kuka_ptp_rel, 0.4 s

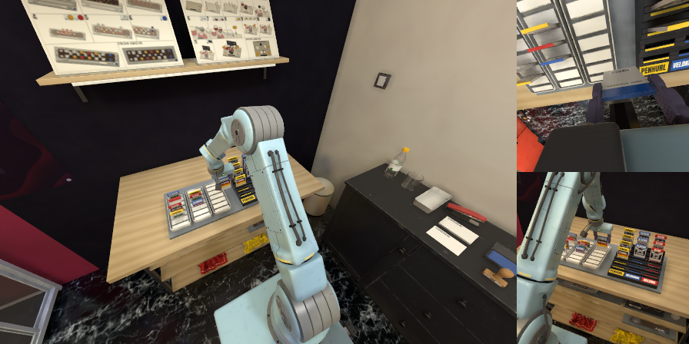R joints 5 37 15 98 -28 44 8, 620 47 172, 17 -1 -99, 0 -100 1, 57. Torso joints 583. Base. Camera 15 146 740, 67 -35 -65, -46 -89 0

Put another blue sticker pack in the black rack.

PTP_REL {A1 11.19, A2 -1.05, A3 3.35, A4 -4.44, A5 -0.45, A6 6.68, A7 -12.49}
GRIP(54.6)
